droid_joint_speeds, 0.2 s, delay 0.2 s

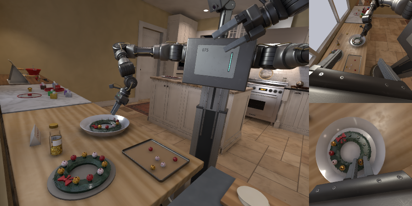R joints 88 72 -120 126 -60 -47 -7, 411 -484 79, 39 -27 -88, -57 -82 0, 17. L joints 95 39 -58 111 -63 30 -107, 465 64 477, -7 -83 -56, -95 23 -22, 110. Torso joints 777. Camera 1078 147 389, -85 -46 -25, -49 87 9

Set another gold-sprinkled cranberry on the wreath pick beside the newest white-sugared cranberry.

[0.00, 0.04, 0.00, 0.00, 0.04, 0.01, -0.06, 0.86, 0.01, -0.01, 0.00, 0.02, 0.00, -0.01, 0.03, 0.00, 0.000]
